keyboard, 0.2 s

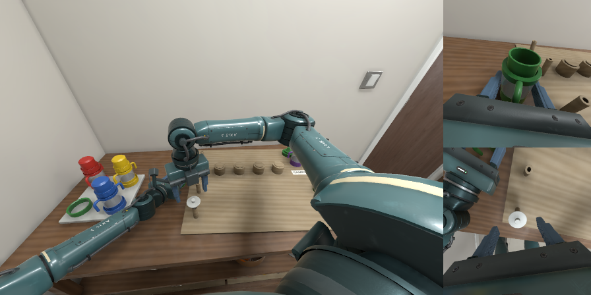R -94 375 306, 0 100 0, 88 0 47, 77. L -192 471 467, 23 31 92, 97 1 -24, 57. Base. Head -35 34. Camera 1334, 0 56 83, 100 0 0

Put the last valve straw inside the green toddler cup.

R> f7 s1 L> x10
